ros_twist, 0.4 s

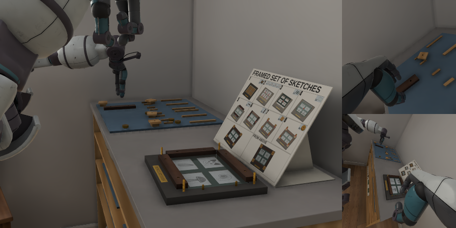R 342 -444 383, 0 0 -100, 71 71 0, 16, tips 24 32 133, 26 84 135, 8 55 93. L 632 618 96, 1 -1 -100, -22 -98 1, 43, tips 21 -26 153, 29 -90 154, 5 -89 154. Base. Camera 167 -1109 427, 38 89 -24, 92 -39 0

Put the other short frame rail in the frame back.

right_twist: {linear: {x: 0.000, y: 0.000, z: 0.000}, angular: {x: 0.00, y: 0.00, z: 0.00}}
right_gripper: {position: 0.016}
right_thumb: {thumb_x: 0.000, thumb_y: 0.000, thumb_z: 0.000}
right_index: {index_x: 0.000, index_y: 0.000, index_z: 0.000}
right_middle: {middle_x: 0.000, middle_y: 0.000, middle_z: 0.000}
left_twist: {linear: {x: -0.004, y: 0.059, z: -0.089}, angular: {x: 0.00, y: 0.00, z: 0.25}}
left_gripper: {position: 0.043}
left_thumb: {thumb_x: 0.000, thumb_y: 0.000, thumb_z: 0.000}
left_index: {index_x: 0.000, index_y: 0.000, index_z: 0.000}
left_middle: {middle_x: 0.000, middle_y: 0.000, middle_z: 0.000}
cmd_vel: {linear: {x: 0.000, y: 0.000}, angular: {z: 0.000}}
